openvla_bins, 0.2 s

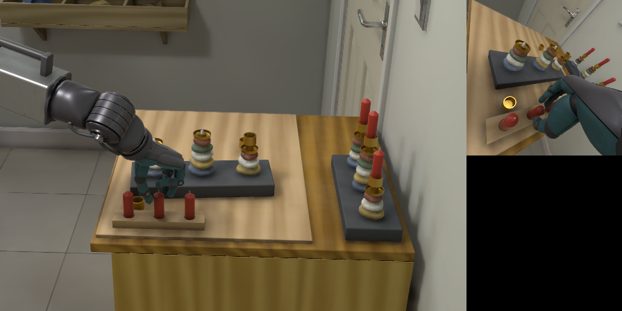R -144 73 1503, -3 88 48, 74 -30 60, 29, tips 15 26 122, 24 69 123, 6 70 123, -8 31 78, -18 32 70. Base. Camera 1667, 3 -88 -48

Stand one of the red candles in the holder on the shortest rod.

127 132 131 128 128 128 79 128 128 128 128 128 128 128 128 128 128 128 128 128 128 128 128 128 128
